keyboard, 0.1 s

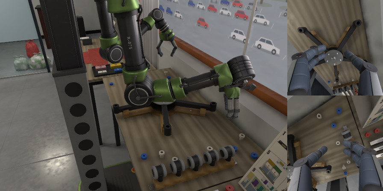R 336 507 725, 10 99 3, -7 4 -100, 40, tips 0 -29 145, 12 28 147, -12 28 146. L 130 448 1281, 0 100 0, 98 0 -21, 47, tips 0 32 146, 12 -31 146, -12 -32 146. Base. Camera 740, -2 50 86, 100 3 0

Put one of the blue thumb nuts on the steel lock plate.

R> d10 f23 w2 q1 j1 x1
